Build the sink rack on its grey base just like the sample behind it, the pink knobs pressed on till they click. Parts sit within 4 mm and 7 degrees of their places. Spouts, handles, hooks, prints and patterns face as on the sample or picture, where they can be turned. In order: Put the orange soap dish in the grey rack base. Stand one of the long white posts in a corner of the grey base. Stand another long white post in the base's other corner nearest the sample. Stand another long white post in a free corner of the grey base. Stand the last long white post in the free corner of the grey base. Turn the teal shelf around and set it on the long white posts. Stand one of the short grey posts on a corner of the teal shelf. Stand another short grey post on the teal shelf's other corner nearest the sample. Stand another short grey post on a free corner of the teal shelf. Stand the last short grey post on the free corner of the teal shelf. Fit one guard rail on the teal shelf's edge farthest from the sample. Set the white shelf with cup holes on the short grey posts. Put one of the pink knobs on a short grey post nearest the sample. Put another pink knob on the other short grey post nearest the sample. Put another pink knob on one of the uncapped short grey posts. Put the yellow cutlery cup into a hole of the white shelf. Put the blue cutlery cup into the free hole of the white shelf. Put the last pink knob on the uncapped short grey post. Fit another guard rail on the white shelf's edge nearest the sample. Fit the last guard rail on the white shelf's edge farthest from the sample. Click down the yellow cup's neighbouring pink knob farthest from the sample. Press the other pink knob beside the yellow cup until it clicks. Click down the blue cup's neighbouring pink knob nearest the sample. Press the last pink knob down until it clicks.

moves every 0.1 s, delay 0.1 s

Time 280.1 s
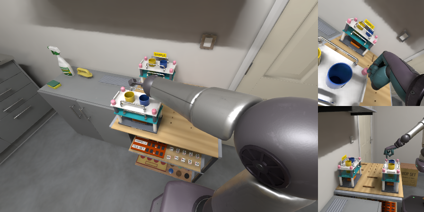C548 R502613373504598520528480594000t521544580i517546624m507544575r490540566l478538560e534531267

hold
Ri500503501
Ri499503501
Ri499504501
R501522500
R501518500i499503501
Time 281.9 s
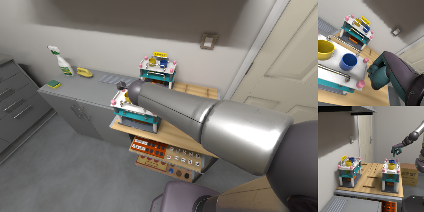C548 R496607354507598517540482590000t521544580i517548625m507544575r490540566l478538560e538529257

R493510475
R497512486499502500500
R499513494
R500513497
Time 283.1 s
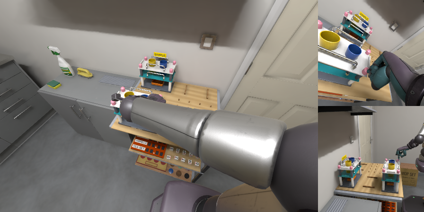C548 R493613347507598519545480587000t521544580i518546624m507544575r490540566l478538560e537529258

Ri499504501
hold
R502523500i500503501
hold
R501518499
R501513499i499504501
R501505499
R501497500i499505501
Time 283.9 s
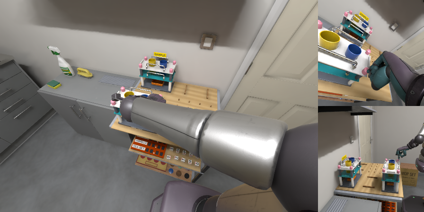C548 R493613347507598519545480587000t521543581i518545624m507544575r490540566l478538560e537529257

R502490500
R505484499i499505502
R516477498498500500500i499504501
R530475496496500502500i500502501
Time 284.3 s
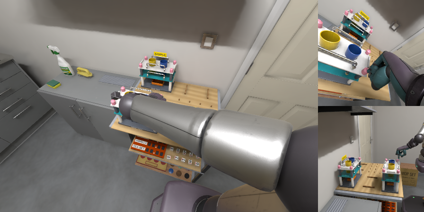C548 R494611346508598516544482588000t521543581i517547624m507544575r490540566l478538560e539529256

R546477494493500503500i500501500
R556481493491500505500i500501500
R559485492491500505500
R555487493491500505500
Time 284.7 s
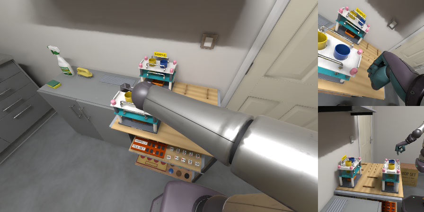C548 R505604345505599510545489589000t521544580i517548624m507544575r490540566l478538560e546528247

R544491494493500504500
R533493496495500502500
R520496497497500501500
hold
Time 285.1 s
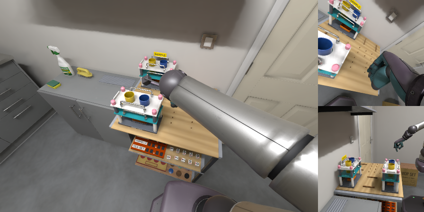C548 R520601342501600502545498589000t521544580i517548624m507544575r490540566l478538560e550529239

Ri500499500
hold
hold
hold
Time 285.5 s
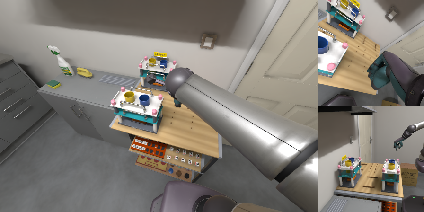C548 R522600342500600500545500589000t521544580i517548625m507544575r490540566l478538560e551529238

hold
hold
R501501500
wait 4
Rt500501502i500503501
Rt499499517i499518504m499501511r500499505l500500501
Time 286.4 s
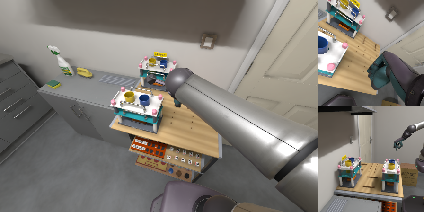C548 R522600342500600500545499589000t521544580i517548624m507544575r490540566l478538560e551529238

Rt496481538i500535504m498509532r499501524l501498514
Rt495458539i502543500m498538546r498527549l499511538
Rt495448523i504537497m498559536r498555548l494543545
Rt498464505i504524495m500550515r499562526l494564525
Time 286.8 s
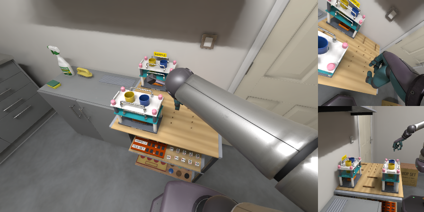C548 R522600342500600500545499589028t518526618i517582629m504555610r489543596l478537579e551529238

Rt499483498m500524501r500535505l496551502
Rt500494498m500509499r500516498l499522494
Rm500503500r500507499l500507497
hold
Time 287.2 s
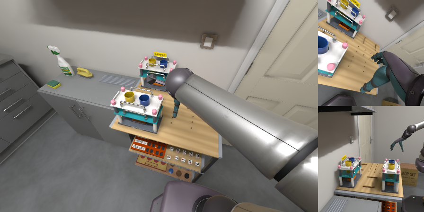C548 R522600342500600500545499589096t515489623i521605624m504604625r488602622l472600604e551529238

Rl500502499
Rl500501499
hold
hold
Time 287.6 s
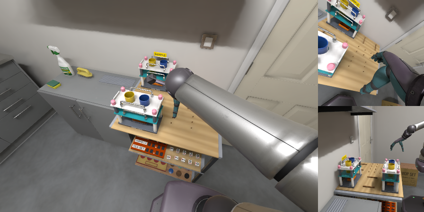C548 R522600342500600500545499589096t515487623i521606624m504606625r488607622l472603603e551529238

Rl500499501
hold
Rl500501500
hold
hold
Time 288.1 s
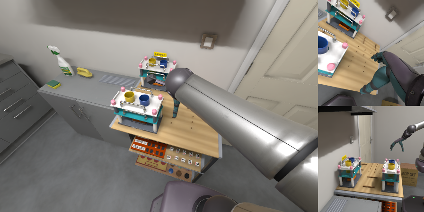C548 R522600342500600500545499589096t515487623i521606624m504606625r488607622l472603603e551529238

hold
hold
hold
hold
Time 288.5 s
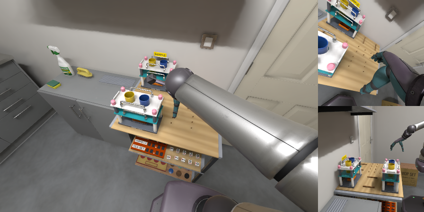C548 R522600342500600500545499589096t515487623i521606624m504606625r488607622l472604603e551529238

hold
hold
hold
hold
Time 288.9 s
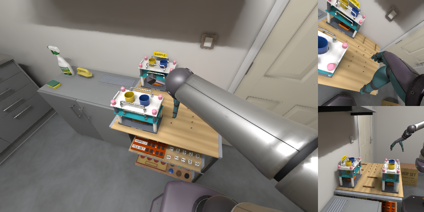C548 R522600342500600500545499589096t515487623i521606624m504606625r488607622l472604603e551529238

done
